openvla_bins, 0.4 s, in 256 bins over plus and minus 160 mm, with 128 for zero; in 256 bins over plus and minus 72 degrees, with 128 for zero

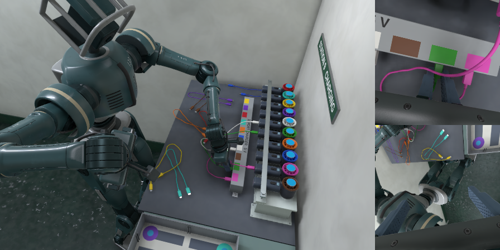R -152 87 694, -3 17 99, -20 96 -17, 110. L 177 182 1205, 34 73 59, -24 67 -70, 14. Base. Camera 1012, -1 -72 -69

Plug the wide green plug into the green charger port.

128 128 128 128 128 128 255 128 128 128 128 128 128 68 128 128 128
